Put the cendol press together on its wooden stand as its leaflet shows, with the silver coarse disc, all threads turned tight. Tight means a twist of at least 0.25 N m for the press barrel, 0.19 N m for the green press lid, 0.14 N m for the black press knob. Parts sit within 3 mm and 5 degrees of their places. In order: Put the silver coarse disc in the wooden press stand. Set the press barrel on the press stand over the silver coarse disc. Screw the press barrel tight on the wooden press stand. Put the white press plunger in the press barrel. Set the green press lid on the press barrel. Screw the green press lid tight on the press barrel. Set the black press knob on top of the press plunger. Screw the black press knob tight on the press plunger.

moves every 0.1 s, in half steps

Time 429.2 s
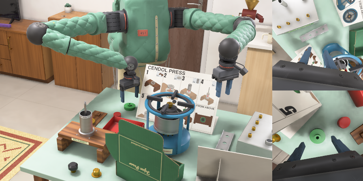C527 R495730680500600500421500438089e378631677 L599672586500600500411500454042e649627703

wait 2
R501498503
hold
R503498502
R505498503
hold
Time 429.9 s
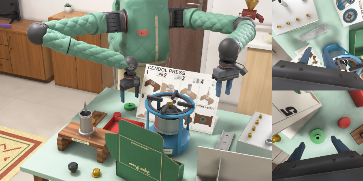C527 R496730680500600500421500438089e378631677 L599672586500600500411500454042e648627703

hold
hold
R501502503
R501508503
R501524503
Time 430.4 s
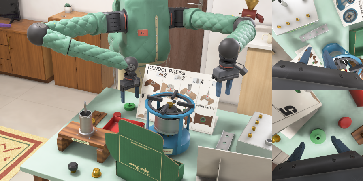C527 R496731680500600500421500438089e378631677 L599672586500600500411500454042e648627703

R501540503
R501546503
R501544503500500500500
R502528504
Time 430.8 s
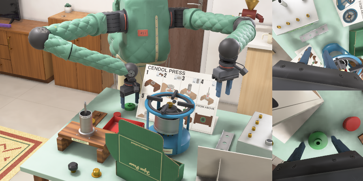C527 R496741680500600500421500438089e380637675 L599672585500600500411500454042e648627703

R502512504
hold
hold
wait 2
R501498503500500500460
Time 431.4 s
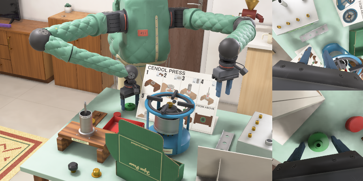C527 R496743680500600500421500438089e381638674 L599672586500600500411500454042e648627703

R501498503500500500460
R501498503500500500460
R501496503500500500460
R501496503500500500490
